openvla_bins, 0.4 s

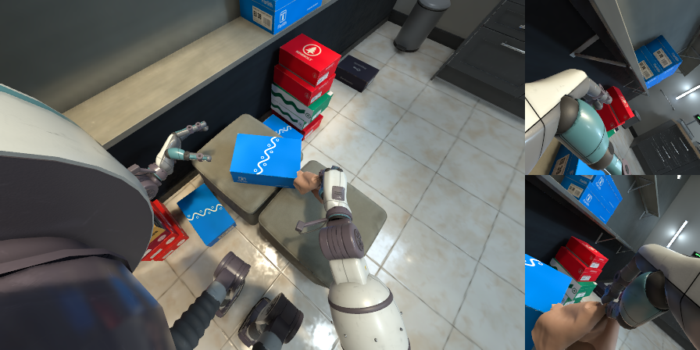R 215 15 669, 12 -14 98, 18 -97 -16, 0, tips 21 53 151, 33 65 155, 5 63 154. L -203 -117 671, 97 -20 12, 24 87 -44, 119, tips 21 13 152, 30 -130 154, 6 -130 154. Base. Head 37 65. Camera 1208, 0 -42 -91

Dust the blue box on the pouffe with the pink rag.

128 128 128 128 128 128 0 128 128 128 128 128 128 128 128 128 128 128 128 128 128 128 255 128 128 128 128 128 128 128 128 128 128 128 128 128 128
